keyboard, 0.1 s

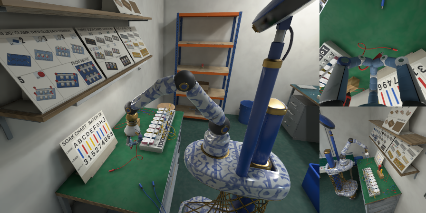R -164 652 819, -4 100 2, -99 -4 -12, 1, tips 0 -8 133, 6 4 129, -7 7 133. Base. Camera 837, 0 43 90, 100 0 0

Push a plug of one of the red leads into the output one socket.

> d14 r3 w14 i4 l2 x1
